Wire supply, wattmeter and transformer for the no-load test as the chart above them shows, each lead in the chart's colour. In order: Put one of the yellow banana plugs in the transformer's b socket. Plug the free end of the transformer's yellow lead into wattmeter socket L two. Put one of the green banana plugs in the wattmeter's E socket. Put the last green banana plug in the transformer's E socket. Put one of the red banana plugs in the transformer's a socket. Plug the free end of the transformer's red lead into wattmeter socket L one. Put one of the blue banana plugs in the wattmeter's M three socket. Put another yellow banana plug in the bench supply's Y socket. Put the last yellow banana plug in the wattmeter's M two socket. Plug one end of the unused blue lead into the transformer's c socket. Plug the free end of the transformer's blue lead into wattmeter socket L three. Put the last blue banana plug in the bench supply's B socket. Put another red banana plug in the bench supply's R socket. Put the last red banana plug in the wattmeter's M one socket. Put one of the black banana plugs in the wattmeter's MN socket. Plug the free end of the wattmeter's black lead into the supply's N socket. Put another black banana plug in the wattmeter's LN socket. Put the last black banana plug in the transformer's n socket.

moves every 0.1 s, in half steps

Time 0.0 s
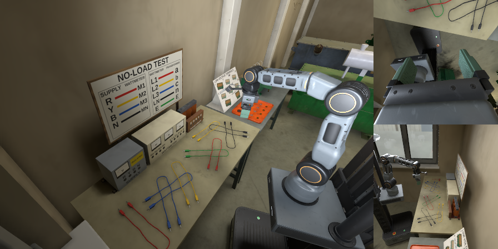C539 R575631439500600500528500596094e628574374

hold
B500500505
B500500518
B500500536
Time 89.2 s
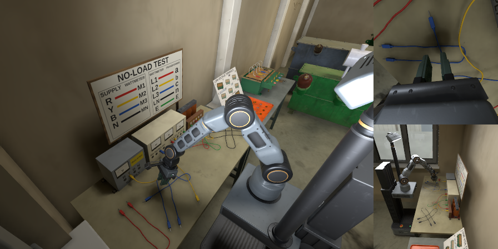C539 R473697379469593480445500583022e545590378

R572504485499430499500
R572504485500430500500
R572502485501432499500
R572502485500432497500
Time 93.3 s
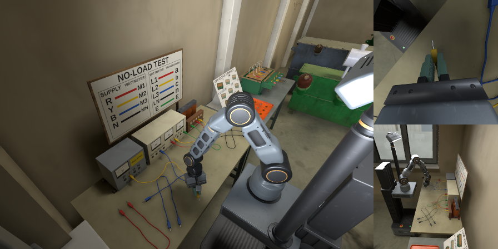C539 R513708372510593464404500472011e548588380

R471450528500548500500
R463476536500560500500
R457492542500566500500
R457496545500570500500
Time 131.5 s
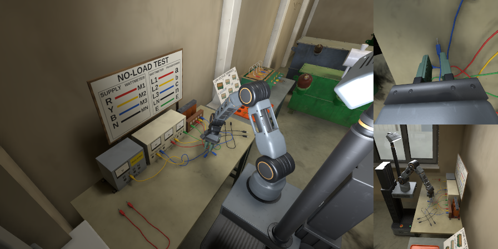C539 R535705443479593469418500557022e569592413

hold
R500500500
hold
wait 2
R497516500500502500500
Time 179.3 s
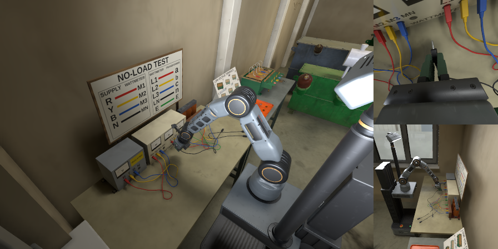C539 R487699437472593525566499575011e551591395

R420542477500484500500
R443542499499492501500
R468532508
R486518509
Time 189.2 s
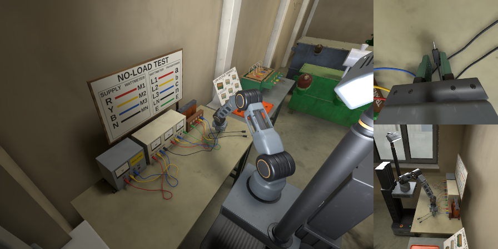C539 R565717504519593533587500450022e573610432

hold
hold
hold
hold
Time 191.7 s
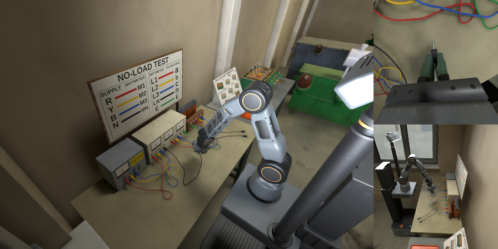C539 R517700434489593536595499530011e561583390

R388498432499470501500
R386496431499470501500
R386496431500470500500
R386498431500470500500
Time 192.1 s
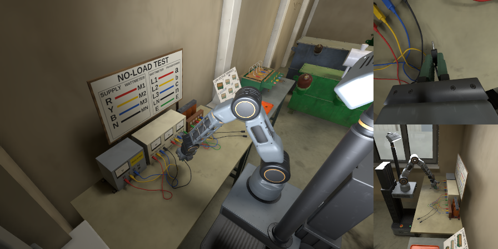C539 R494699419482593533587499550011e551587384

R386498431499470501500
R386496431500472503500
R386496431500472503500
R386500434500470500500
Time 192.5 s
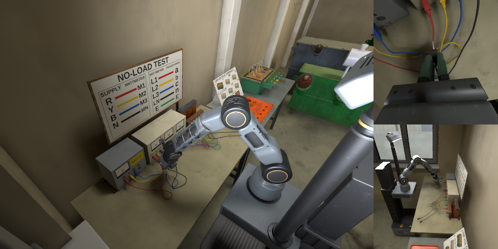C539 R470698405475593528574500567011e541593379

R391506441500472500500
R400524463499478501500
R416540487500486503500
R444542504
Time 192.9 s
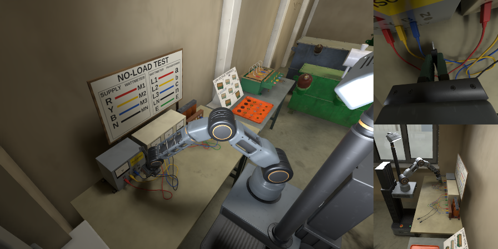C539 R449703397471593523563500578011e530605376

R469530509
R486516509
R495508506
hold
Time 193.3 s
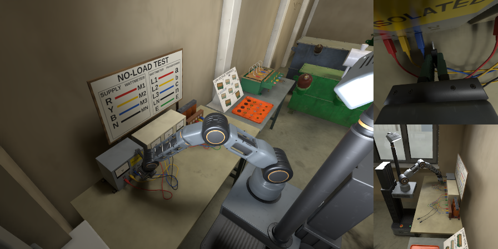C539 R445707398470593523562500578011e527610377

hold
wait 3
R499500501
R497498506
R499498510
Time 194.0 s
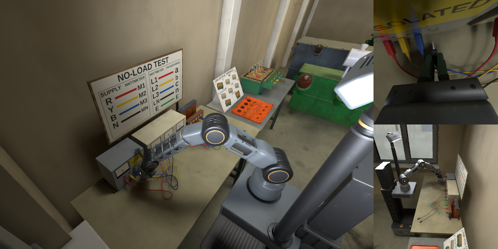C539 R445707399470593523562500578011e526610378

R497496511
R497496511
R496498510
R496498510
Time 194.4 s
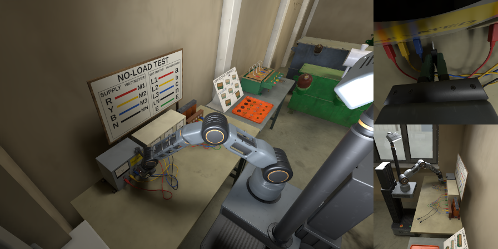C539 R444707401470593523562500578011e526611379

R495498509
R495498509
R493500507
R492500506
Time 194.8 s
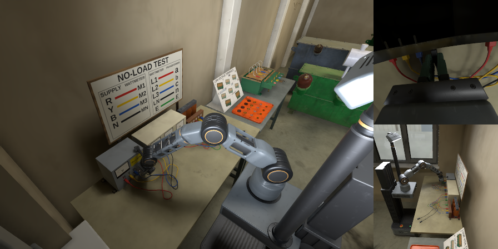C539 R443706403470593523562500578011e526612380

R492500506
R490500507500498500500
R490500507
R489500509
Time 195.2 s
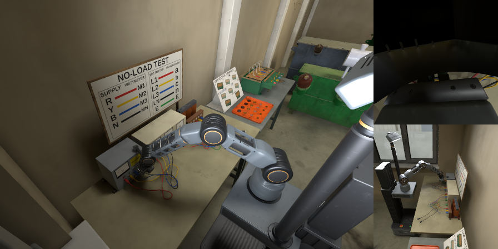C539 R441706404471593523562500579011e525613380

R488500510
R489500509
R486502509
R485502513
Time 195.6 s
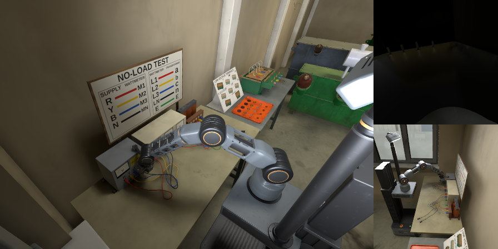C539 R440706405471593523562500579011e524614381

R483502515
R486502512
hold
hold
hold
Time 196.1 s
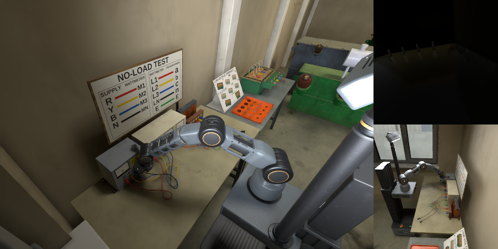C539 R440706405472593522561500579011e524616381

R493500504
R500500500502500504511
R501498499
R501498499
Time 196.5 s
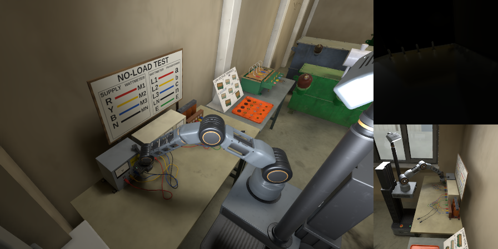C539 R440706405471593522562500579011e524614381

R501498499
hold
hold
R501496499
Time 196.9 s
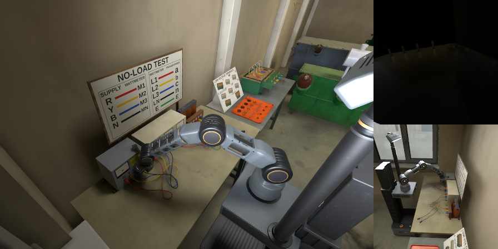C539 R440706405470593523562500579022e525614381

R510478493
R521456487500502500500
R541448492500508500500
R561454503500516500500
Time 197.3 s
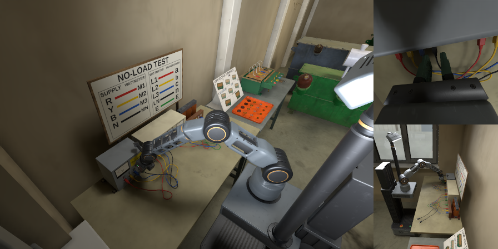C539 R445699403471593524563500577022e529607379

R583474529499528499500
R598490554499540499500
R604500568499546499500
R605502569501548499500
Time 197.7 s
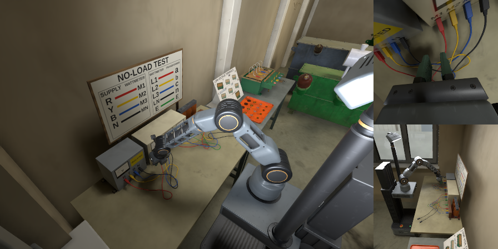C539 R464695412478593530581501558022e539596382

R605504569501548499500
R607504571499548499500
R607502571499548499500
R607502568500548500500
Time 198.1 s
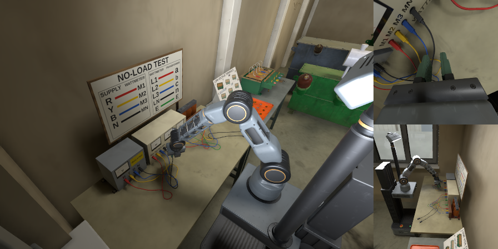C539 R487696427489593536596501527022e547590387

R607502568501548499500
R605504569501548499500
R605504569499548499500
R605502569499548499500
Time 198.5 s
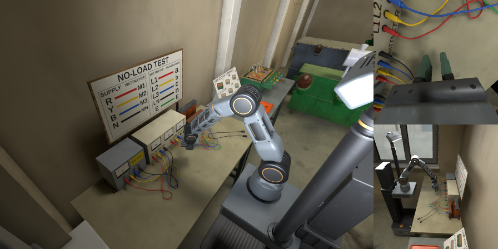C539 R509696441502593537600500493022e555587393

R607502568501548499500
R607504568501548499500
R607502568501548499500
R605502566500548500500
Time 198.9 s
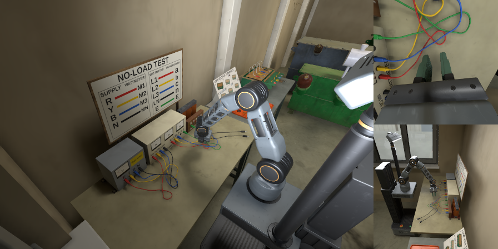C539 R532697456515593534591500459022e562586400

R605502566500548500500
R607502568501548499500
R607504568500548497500
R605504566500548497500
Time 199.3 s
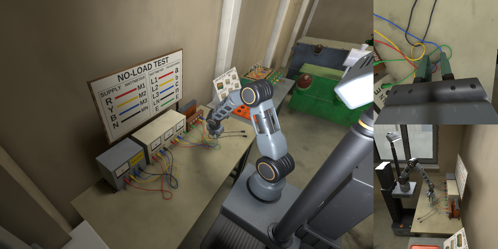C539 R554697469526593526571500430022e569588408

R604502568500548500500
R605502566500548500500
R605504566501548499500
R605504566501548499500
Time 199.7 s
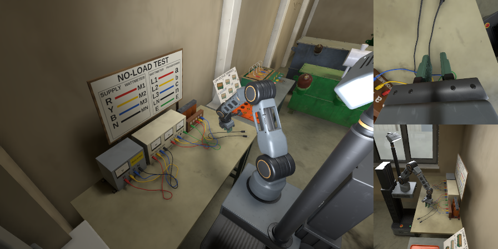C539 R576698483533593516543500410022e577592418

R605504566501546499500
R604508565501546499500
R592516560501542499500
R579524550500536500500
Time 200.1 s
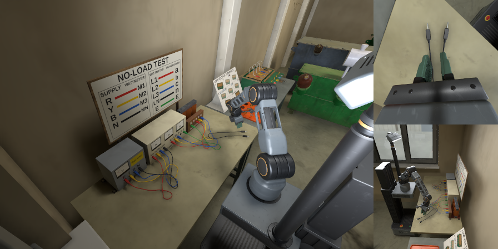C539 R597699496537593504511500401022e586601428

R553526534500524500500
R527526518500514500500
R510518507
R503508503
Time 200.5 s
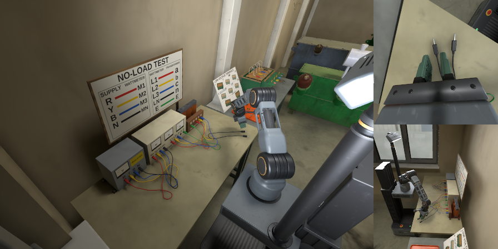C539 R605704501537593499499499400022e589608434

R501502501501500499500
hold
hold
hold
hold
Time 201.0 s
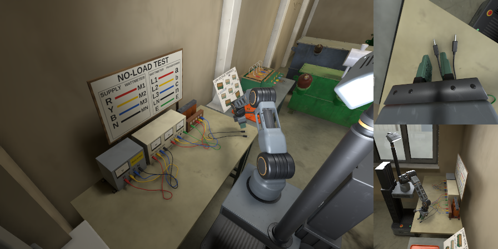C539 R605705501538593500499500400022e589608434

R500516500500498500500
R503534500500496500500
R504548501500494500500
R504550501
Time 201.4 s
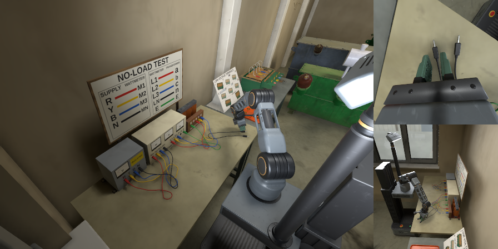C539 R606712501538593501502500400022e589611436

R500540500500498500500
R500526500
R500512500
R501506499
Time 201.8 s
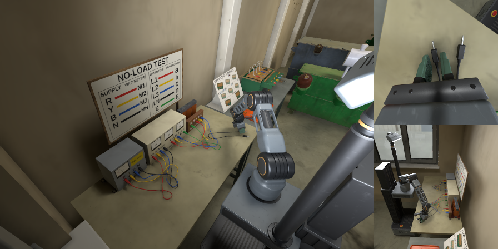C539 R606717501538593501502500400022e589615438

R500502500
hold
R500500500500498500478
hold
R500502500500500500500
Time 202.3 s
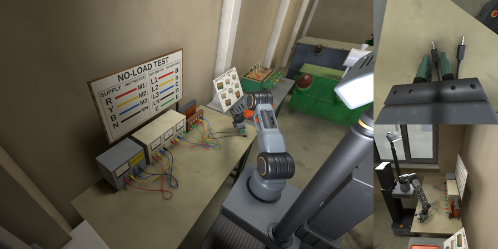C539 R606717501538593501503500400022e589615438

hold
hold
hold
hold
hold
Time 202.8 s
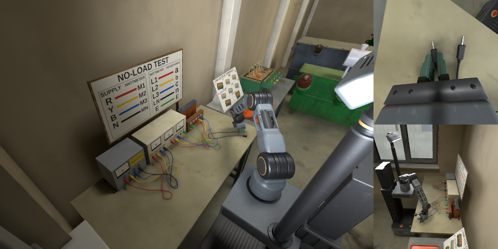C539 R606717501537593501502500400011e589615438

hold
hold
R500474500
R496446499500496500500
R479428494500484500500
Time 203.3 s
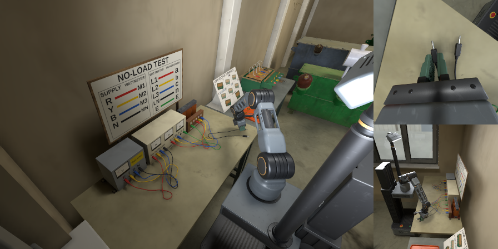C539 R605710501537593502505500400011e589612436

R460428487500472500500
R437450479500456500500
R421476473500442500500
R413492470500436500500
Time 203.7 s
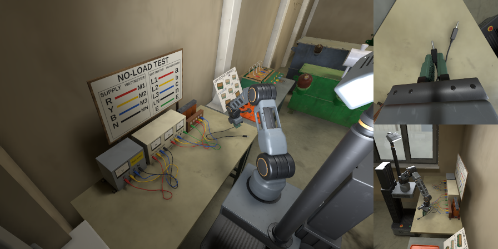C539 R591701496535593515540500408011e584600427

R409496469500434500500
R407496467499434501500
R407496467499434501500
R409496469500434500500
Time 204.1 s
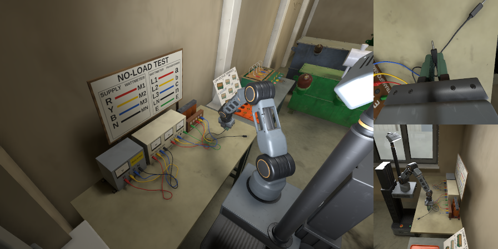C539 R571700489523593530578500438011e577594420

R407496467500434500500
R407496467499434501500
R407496467499434501500
R407496467500434500500
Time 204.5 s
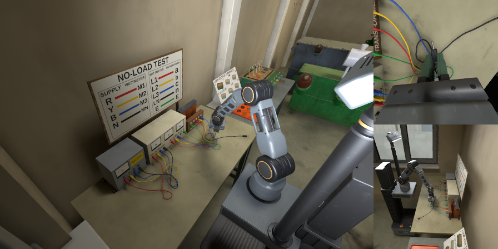C539 R554700483509593536597500477011e572591414

R408496466501434501500
R407496464501434501500
R407498464500434500500
R407498464500434500500
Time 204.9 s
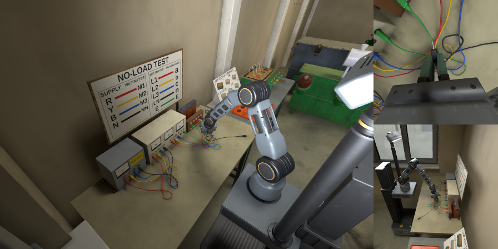C539 R531699475489593536595499531011e567590410

R408498466499434501500
R408498466499434501500
R410504470500438500500
R415524485500452500500
